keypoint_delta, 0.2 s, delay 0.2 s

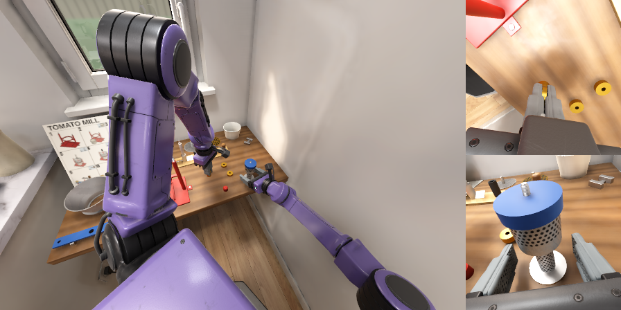R 79 588 469, -52 37 77, 83 0 56, 76. L -109 534 441, 0 100 0, 44 0 90, 6. Head 43 44. Camera 624, 0 70 71, 100 0 0

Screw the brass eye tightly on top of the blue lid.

R500500500501500500501500500 L581445512488500498512500503 E500500
